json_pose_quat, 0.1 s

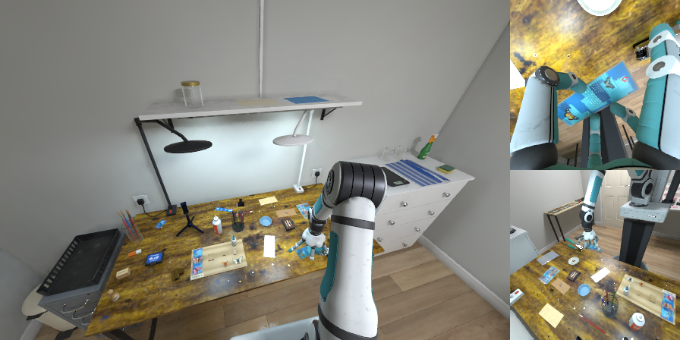R 468 -207 111, -5 -5 -100, -99 -16 6, 50, tips 0 -33 136, 105 -34 136, 19 27 135, -20 27 135, -104 -34 137. Base. Camera 29 169 943, 82 -15 -56, -18 -98 0
{"arm": {"position": [0.468, -0.207, 0.111], "rotation": [0.035, 0.761, -0.647, -0.003], "gripper": 0.050, "thumb": [0.000, -0.033, 0.136], "index": [0.105, -0.034, 0.136], "middle": [0.019, 0.027, 0.135], "ring": [-0.020, 0.027, 0.135], "little": [-0.104, -0.034, 0.137]}, "base": [0.000, 0.000, 0.000]}

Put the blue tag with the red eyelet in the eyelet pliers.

{"arm": {"position": [0.461, -0.240, 0.085], "rotation": [0.043, 0.737, -0.675, 0.000], "gripper": 0.048, "thumb": [0.000, -0.032, 0.135], "index": [0.106, -0.034, 0.136], "middle": [0.019, 0.026, 0.134], "ring": [-0.019, 0.026, 0.135], "little": [-0.108, -0.035, 0.134]}}
